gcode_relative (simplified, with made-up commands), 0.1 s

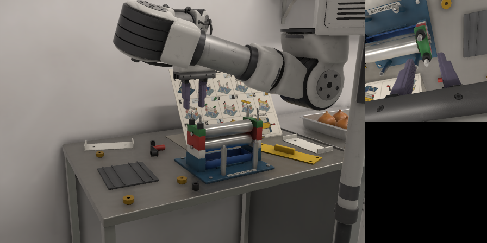R 536 -160 200, 0 -1 -100, 71 71 0, 38. Base. Camera 266 776 400, 30 -92 -25, -95 -31 0

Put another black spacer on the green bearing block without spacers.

G91 G1 X22.3 Y-18.5 Z-5.6
